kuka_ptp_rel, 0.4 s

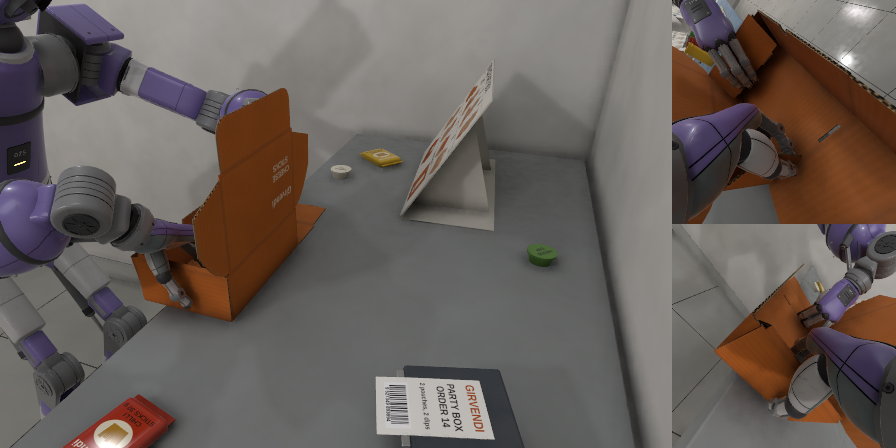R joints 82 32 -37 81 79 -77 -75, 612 -129 883, 39 3 -92, -10 100 -1, 60, tips 15 22 125, 21 96 125, 5 97 125, -14 90 121. L joints 91 27 -52 80 68 -80 -47, 603 95 866, 20 24 -95, -13 97 21, 0, tips 17 -36 126, 25 -48 120, 2 -44 82, -24 -113 120. Torso joints 375. Base. Camera 1082 -599 1336, -39 79 -47, 90 44 0

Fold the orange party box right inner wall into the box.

R: PTP_REL {A1 -0.02, A2 0.12, A3 -0.08, A4 -0.30, A5 -0.11, A6 -0.03, A7 -0.47}
R: GRIP(56.5)
R: SET_thumb({thumb_x -0.8, thumb_y 2.0, thumb_z 0.0})
R: SET_middle({middle_x -0.5, middle_y 4.4, middle_z -0.2})
R: SET_ring({ring_x -0.5, ring_y 3.1, ring_z 0.5})
L: PTP_REL {A1 0.02, A2 -0.03, A3 0.00, A4 -0.08, A5 0.01, A6 0.01, A7 -0.04}
